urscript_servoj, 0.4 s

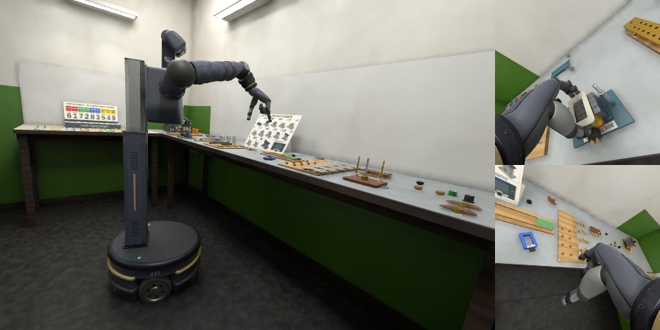R joints 76 90 -60 124 74 -76 44, 454 -395 1038, 0 0 -100, 99 -14 0, 61, tips 15 -6 125, 15 97 126, 6 43 74, -10 41 66, -21 39 60. L joints 97 127 -105 82 104 -39 -26, 212 776 892, 9 8 -99, -88 -46 -12, 72, tips 15 -3 124, 24 -90 125, 7 -90 126, -10 -41 64, -22 -39 58. Torso joints 653. Base. Camera 53 -1392 1025, 33 92 -19, 94 -32 8
servoj([1.3275, 1.5633, -1.0461, 2.1679, 1.2853, -1.3256, 0.7648]) # right
rq_move(93) # right
set_thumb([0.015, -0.006, 0.125]) # right
set_index([0.015, 0.097, 0.126]) # right
set_middle([0.006, 0.043, 0.074]) # right
set_ring([-0.010, 0.041, 0.066]) # right
set_little([-0.021, 0.039, 0.060]) # right
servoj([1.6857, 2.2157, -1.8255, 1.4355, 1.8124, -0.6727, -0.4557]) # left
rq_move(63) # left
set_thumb([0.015, -0.003, 0.124]) # left
set_index([0.024, -0.090, 0.125]) # left
set_middle([0.007, -0.090, 0.126]) # left
set_ring([-0.010, -0.041, 0.064]) # left
set_little([-0.022, -0.039, 0.058]) # left
set_torso([0.653])
set_base([0.000, 0.000, 0.0000])

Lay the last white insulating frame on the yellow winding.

set_index([0.015, 0.100, 0.125]) # right
set_middle([0.006, 0.043, 0.075]) # right
servoj([1.6844, 2.2147, -1.8341, 1.4369, 1.8060, -0.6609, -0.4425]) # left
rq_move(67) # left
set_thumb([0.015, -0.004, 0.124]) # left
set_index([0.024, -0.089, 0.125]) # left
set_middle([0.006, -0.090, 0.126]) # left
set_little([-0.021, -0.039, 0.058]) # left
set_base([0.000, 0.000, -0.0001])
